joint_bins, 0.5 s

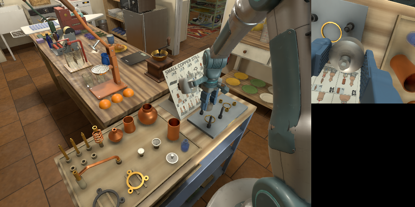R joints 45 36 108 0 36 -34, 402 -371 174, 0 1 -100, 20 98 1, 48. Torso joints 312. Base. Camera 148 234 738, 52 -55 -66, -74 -67 -3

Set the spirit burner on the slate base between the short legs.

144 173 97 129 115 90 110 128 128 128 128
